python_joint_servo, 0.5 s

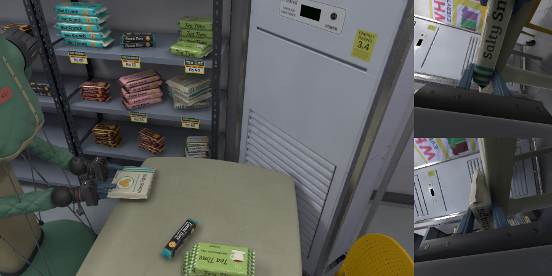R joints -35 4 -23 122 -114 -8 14, 450 -27 20, 97 24 0, 0 -1 -100, 37. L joints -35 12 -23 123 -103 -18 10, 449 92 19, 99 -13 0, 0 -1 -100, 37. Torso joints 709. Camera 896 -996 1010, -4 81 -58, 100 5 0
right.servo_j([-0.614, 0.062, -0.396, 2.127, -1.991, -0.134, 0.240])
right.gripper.move(0.037)
left.servo_j([-0.602, 0.202, -0.404, 2.151, -1.790, -0.317, 0.167])
left.gripper.move(0.037)
torso.move(0.709)

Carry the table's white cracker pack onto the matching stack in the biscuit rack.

right.servo_j([-0.570, 0.152, -0.465, 2.129, -1.747, -0.234, 0.050])
right.gripper.move(0.034)
left.servo_j([-0.601, 0.203, -0.404, 2.150, -1.787, -0.314, 0.165])
left.gripper.move(0.034)
